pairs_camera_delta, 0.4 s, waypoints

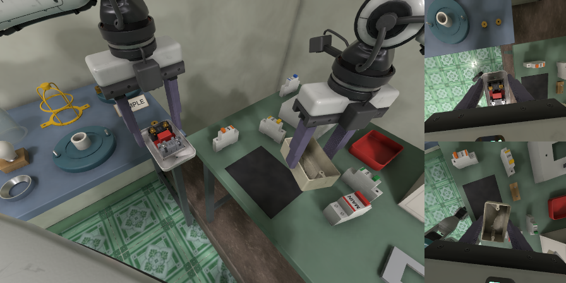R 198 34 409, 0 67 74, 98 -13 12, 65. L -109 -22 410, 1 66 75, 82 -44 38, 71. Base. Head 21 48. Camera 457, 0 -67 -74

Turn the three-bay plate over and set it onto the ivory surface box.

R: position x=-60 y=+11 z=+57 rotation rx=+0.6 ry=-13.6 rz=-15.2 grip=-5 | L: position x=-78 y=-1 z=-13 rotation rx=-0.7 ry=-0.1 rz=+0.5 grip=-8 | base forward=+0 left=+0 turn_left=+0.0
